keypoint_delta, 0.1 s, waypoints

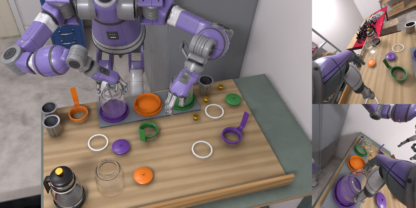R -186 969 953, -1 100 0, 100 1 5, 86, tips 15 -4 124, 24 97 126, 6 97 125, -10 41 62. L 76 873 797, 0 100 0, 60 0 80, 86, tips 15 4 124, 24 -97 125, 6 -97 125, -10 -40 66. Base. Camera 1125, 0 74 67, 100 0 0

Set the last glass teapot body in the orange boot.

R500483501495500499505500497t500500500i500500500m500501500r500499502 L488503491497500496503500504t500500500i500499500m500500500r500500499 B500500500
